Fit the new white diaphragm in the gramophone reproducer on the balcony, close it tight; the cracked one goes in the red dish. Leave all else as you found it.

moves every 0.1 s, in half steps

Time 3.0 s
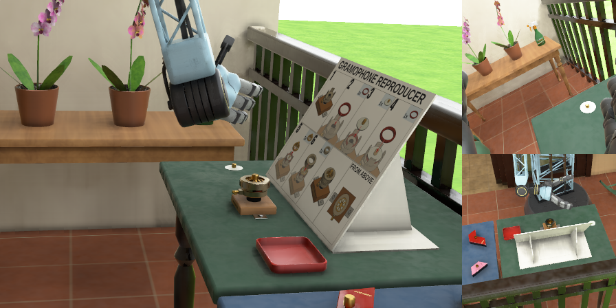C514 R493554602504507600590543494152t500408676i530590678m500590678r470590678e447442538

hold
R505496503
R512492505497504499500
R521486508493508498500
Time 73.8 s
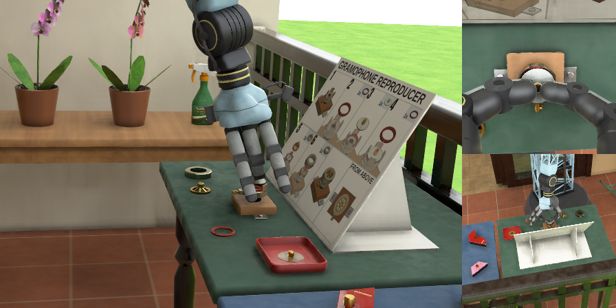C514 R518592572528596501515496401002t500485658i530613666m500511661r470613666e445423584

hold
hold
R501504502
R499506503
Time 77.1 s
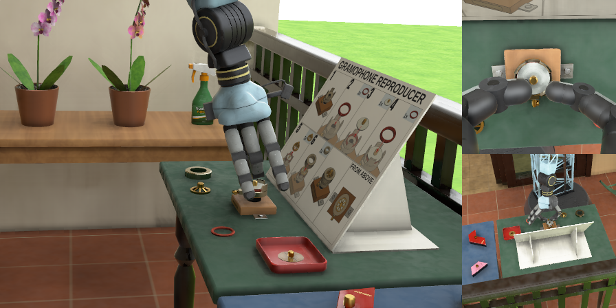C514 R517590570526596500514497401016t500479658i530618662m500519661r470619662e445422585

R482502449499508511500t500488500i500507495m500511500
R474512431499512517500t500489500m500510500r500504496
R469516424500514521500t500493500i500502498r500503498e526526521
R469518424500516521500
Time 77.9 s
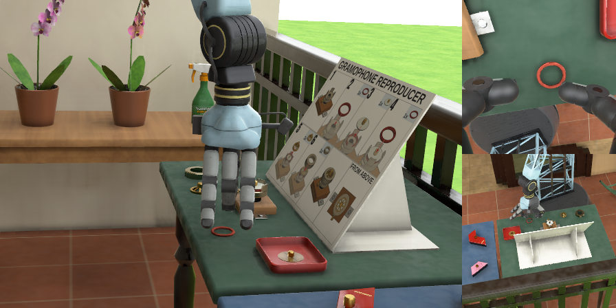C514 R505596542503600500496500400040t500467658i530624658m500530660r470625657e453431586

R485516467501504508500
R494514481499502504500i500503497
R498512492
hold
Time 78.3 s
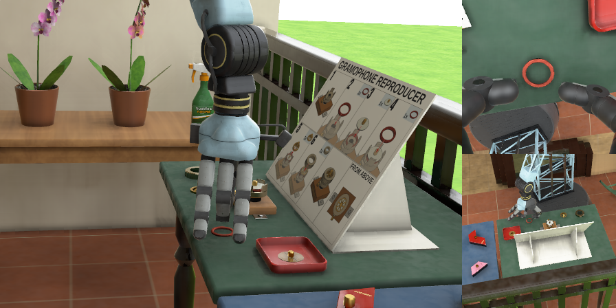C514 R504599538500600500494500400040t500467658i530622659m500530660r470625657e456435584

R500502500
hold
hold
R500508500
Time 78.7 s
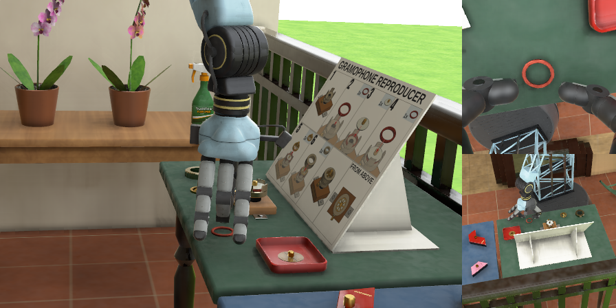C514 R504599538500600500494500400040t500467658i530622659m500530660r470625657e456435584

R500518500
R500528500
R500530500
R498526501
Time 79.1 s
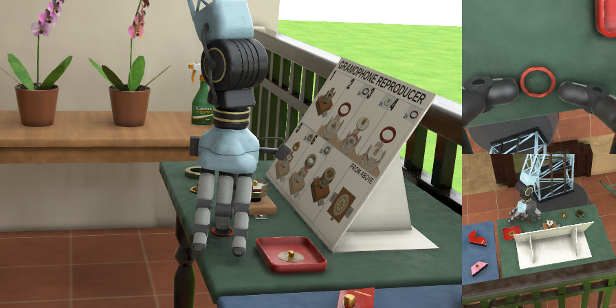C514 R504605538500600500494500400040t500467658i530622659m500530660r470625657e458438582

R500516500
hold
R500502500
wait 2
Rt500502500i500502498m500498500
Rt500506500m500495500
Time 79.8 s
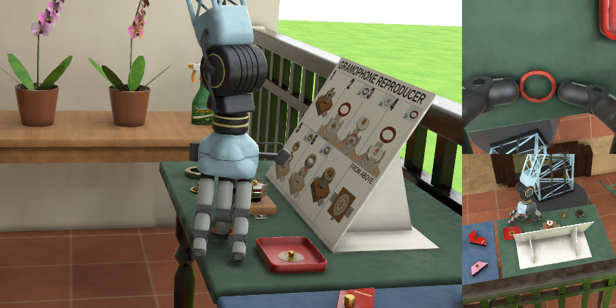C514 R504607538500600500494500400038t500468658i530622660m500529660r470625657e459440581

Rm500495500
Ri500503497m500495500
Rt500499499m500498499
Ri500502498m500497499r500498502
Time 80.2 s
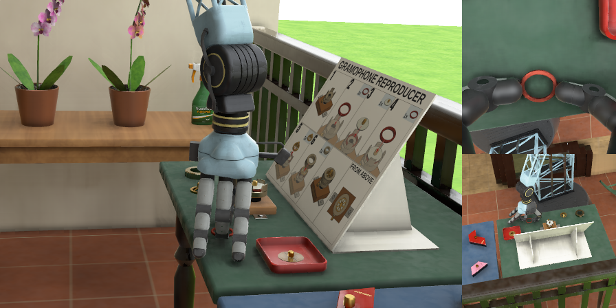C514 R504607538500600500494500400033t500470658i530621660m500526661r470625657e459440582

Rt500500499i500500499r500497503
R498492501i500499500r500496503
R501482502t500502500r500497503
R504474511500498500500m500498499r500498502
